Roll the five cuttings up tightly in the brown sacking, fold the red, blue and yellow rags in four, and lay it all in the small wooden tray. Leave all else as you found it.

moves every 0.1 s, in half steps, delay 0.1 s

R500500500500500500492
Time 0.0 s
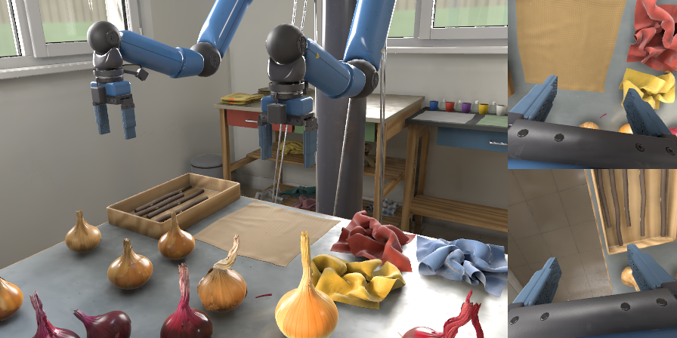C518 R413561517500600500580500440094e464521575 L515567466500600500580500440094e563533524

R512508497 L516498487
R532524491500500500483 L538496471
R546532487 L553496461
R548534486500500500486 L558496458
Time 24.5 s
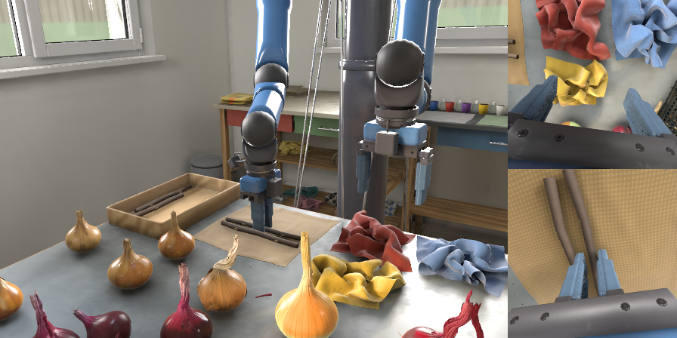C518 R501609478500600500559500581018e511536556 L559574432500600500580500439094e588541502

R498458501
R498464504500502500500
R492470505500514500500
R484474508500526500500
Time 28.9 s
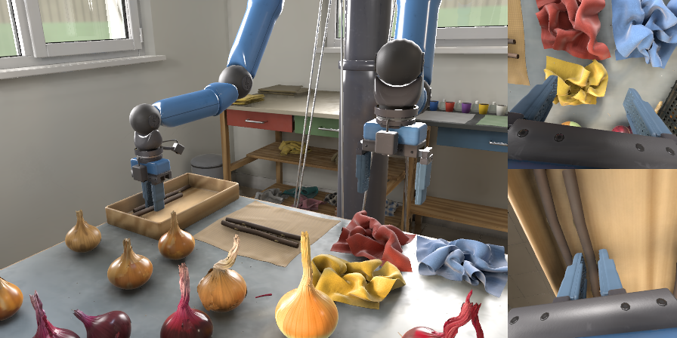C518 R432610512500600500582500443018e486537570 L559574432500600500580500439094e588541502

R500500500500500500497
hold
R500498500500500500497
hold
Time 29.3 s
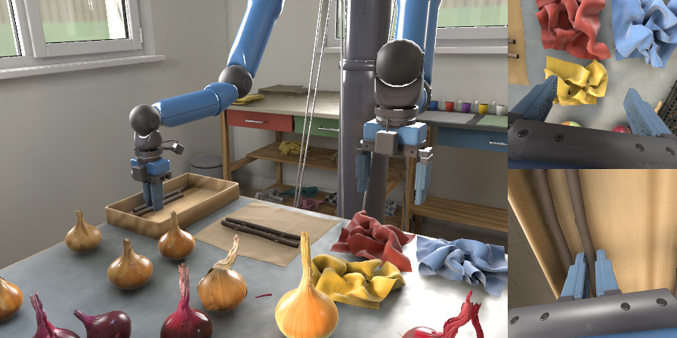C518 R432610512500600500582500443013e486537570 L559574432500600500580500439094e588541502

R500498500500500500497
hold
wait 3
R502466499
R502432499
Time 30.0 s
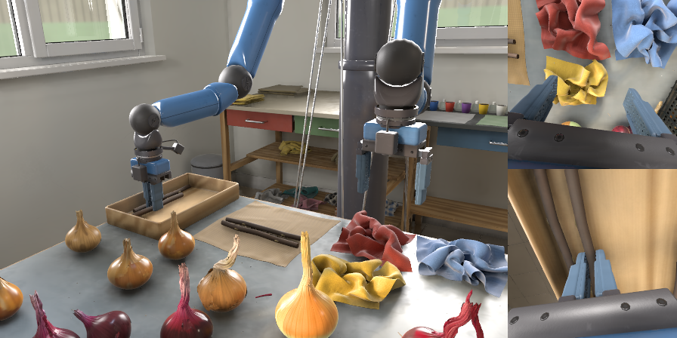C518 R432609512500600500582500443013e486537570 L559574432500600500580500439094e588541502

R503432501
R504448500502498499500
R510466493502484499500
R517480489500472500500
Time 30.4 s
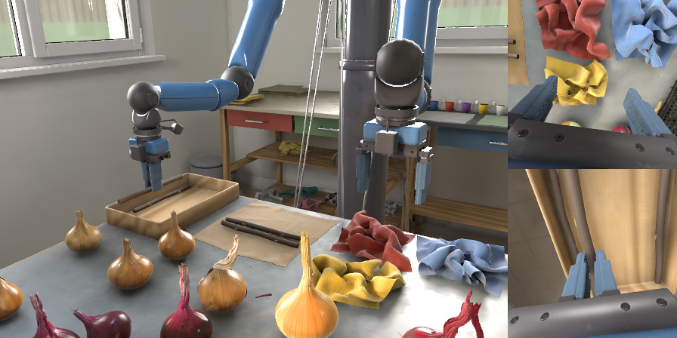C518 R433595512500600500584500445013e487538571 L559574432500600500580500439094e588541502

R528488484500468500500
R540490477500466500500
R551492472500466500500
R560492468500466500500
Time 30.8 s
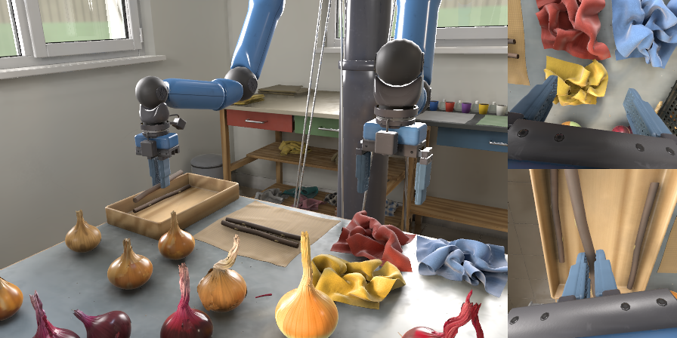C518 R440593507499600500595501468013e489539570 L559574432500600500580500439094e588541502

R564494466499466498500
R566494462499466498500
R566496462500466500500
R565496465500466500500
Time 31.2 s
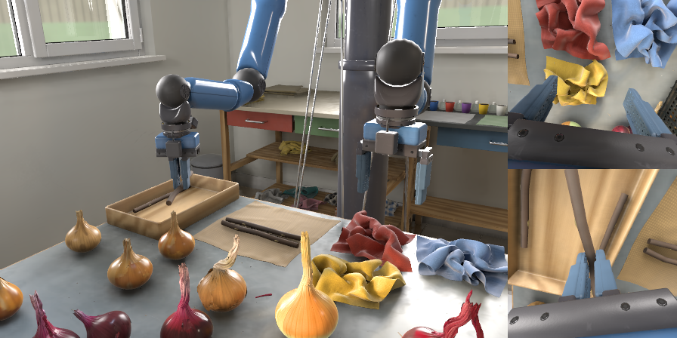C518 R455591500500600500600500494013e495540568 L559574432500600500580500439094e588541502

R564496466500466500500
R560498468500466500500
R555500471500466500500
R553502471499468498500
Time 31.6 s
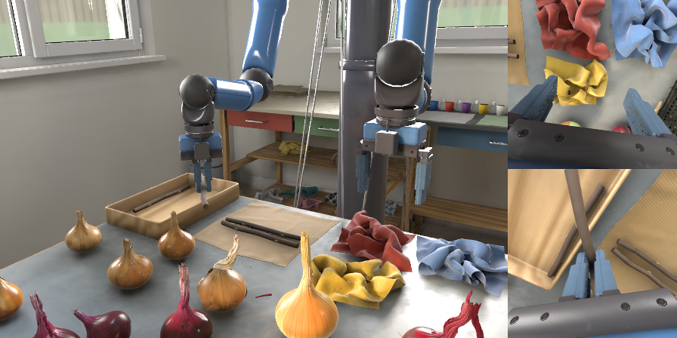C518 R469591492499600500598501520013e500540566 L559574432500600500580500439094e588541502

R554504470499468498500
R557504470500468500500
R558506472500468500500
R557510470500468500500
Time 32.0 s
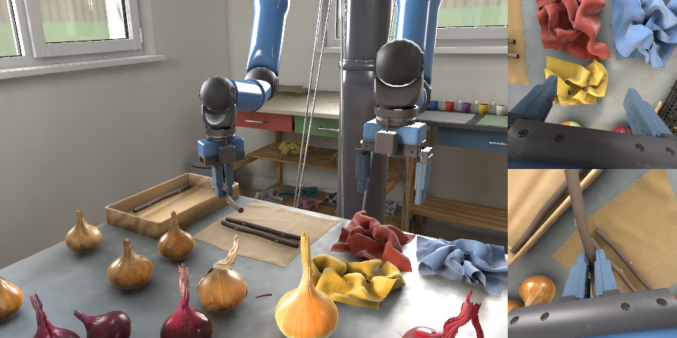C518 R481592486499600500590500544013e504539562 L559574432500600500580500439094e588541502

R555512471500468500500
R550512475499470498500
R545514478499470498500
R537516481500468500500
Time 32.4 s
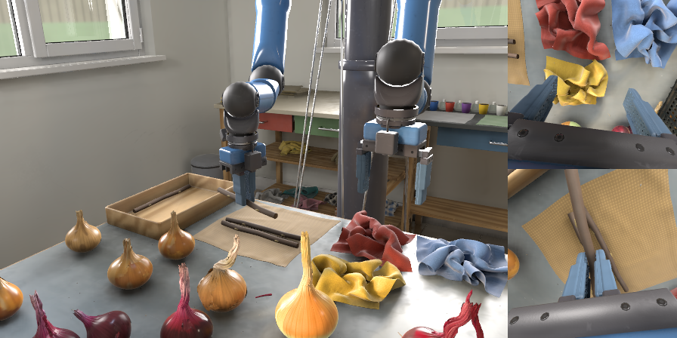C518 R493595480500600500576500565013e508537559 L559574432500600500580500439094e588541502

R528516484500468500500
R520516490499470498500
R513524494499482498500
R507530496
